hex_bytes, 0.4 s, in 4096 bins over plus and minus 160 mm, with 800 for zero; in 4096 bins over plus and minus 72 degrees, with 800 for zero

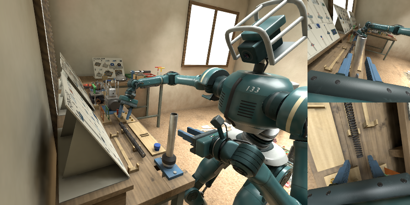R -156 424 905, -22 89 -40, -81 -40 -43, 47. L 131 279 502, -55 13 82, 83 0 56, 35. Base. Camera 488, 2 33 94, 100 -7 0

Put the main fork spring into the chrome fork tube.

813824A15800800800AB3800800800800800800AF1800800800
